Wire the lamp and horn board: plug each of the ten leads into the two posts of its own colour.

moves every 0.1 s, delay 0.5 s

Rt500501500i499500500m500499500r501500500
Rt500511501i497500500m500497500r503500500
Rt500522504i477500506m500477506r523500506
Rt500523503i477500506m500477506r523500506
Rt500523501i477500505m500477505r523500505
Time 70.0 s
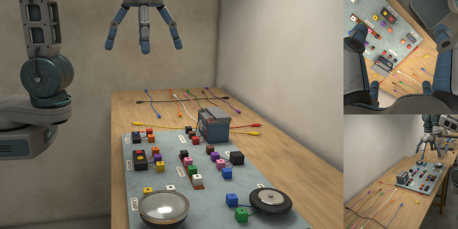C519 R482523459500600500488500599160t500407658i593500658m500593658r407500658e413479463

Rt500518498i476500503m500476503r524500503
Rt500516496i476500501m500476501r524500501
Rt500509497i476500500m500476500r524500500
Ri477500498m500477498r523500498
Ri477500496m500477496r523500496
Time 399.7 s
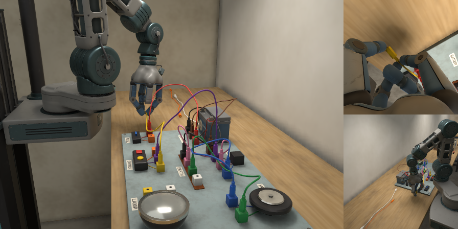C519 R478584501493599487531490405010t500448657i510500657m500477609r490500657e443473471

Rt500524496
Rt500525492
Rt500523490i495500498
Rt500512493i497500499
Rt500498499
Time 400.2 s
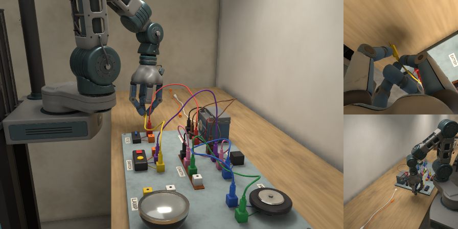C519 R478584501493599487531490405000t500472660i510500657m500477609r490500657e443473471

Rt500494501
Rt500493501
Rt500494501
hold
hold
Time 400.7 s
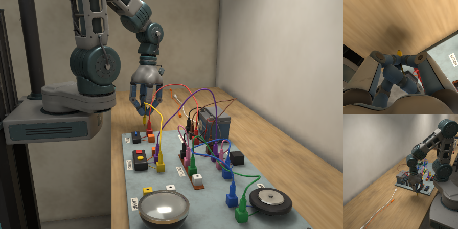C519 R478584501493599487531490405000t500488656i510500657m500477609r490500657e443473471

hold
hold
hold
R500499500500499500500
R500494498501497500500
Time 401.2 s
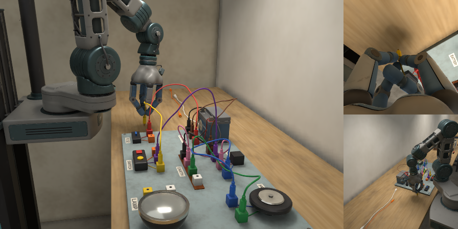C519 R478584501493599487531490405000t500480657i510500657m500477609r490500657e443473471

R500487496502493500500
R500477492503487501500
R501467489504482501500e476500474
R501457486505476500500e470501470
R499450481506471500500e463503471
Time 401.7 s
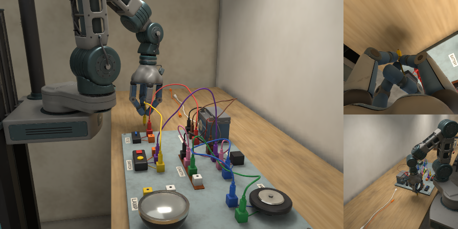C519 R478583501493599487532490406000t500480657i510500657m500477609r490500657e442473470

R501449475506466500500e460505476
R502453467505464499500e461506484
R501464456504463499500e464503494
R501476448502462500500
R502488442500464500500
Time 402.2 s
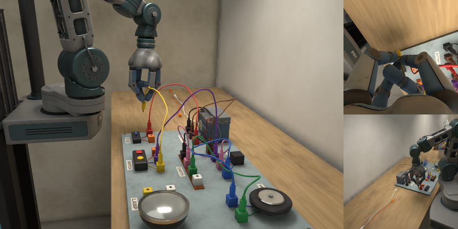C519 R478564494497600494564497424000t500480657i510500657m500477609r490500657e427474456

R503496440500467500500
R502500440499468501500
R502500440499468500500
R502500440499468500500
R502501439499468500500
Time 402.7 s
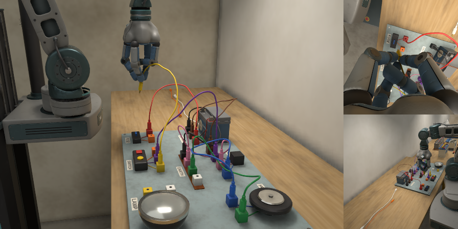C519 R479547471500600500598500480000t500480657i510500657m500477609r490500657e409475454

R504502439499468499500
R506502440500467498500
R508503440502467497500
R511506440503468495500e525507468
R514512442505471493500e525512458
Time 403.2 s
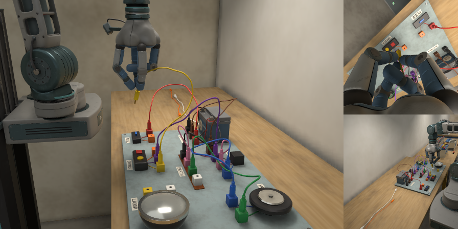C519 R480547439500600501592500539000t500480657i510500657m500477609r490500657e411473457

R514518446506475491500
R511526455507483491500
R508531467507490492500
R505532481505495495500
R503531491502498497500
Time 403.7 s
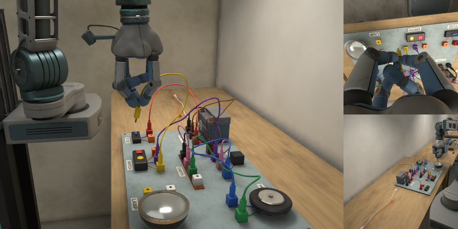C519 R485549408504600508555491583000t500480657i510500657m500477609r490500657e424475443

R502530497
R501529499
R500524500
R500517501
R500509501
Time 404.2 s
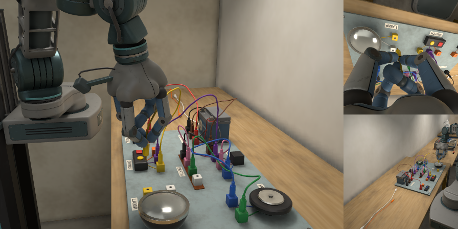C519 R488564393513597519537477590000t500480657i510500657m500477609r490500657e431483426

hold
hold
hold
R500503501
R500506502
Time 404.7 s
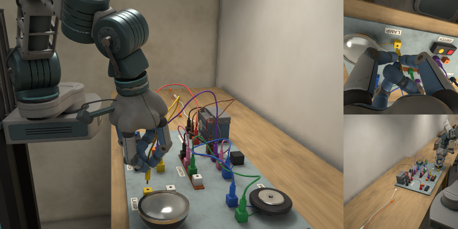C519 R489575392513597519537477590000t500480657i510500657m500477609r490500657e432485425

R500507502
R500506501
R500505501
R500505501
R500503500
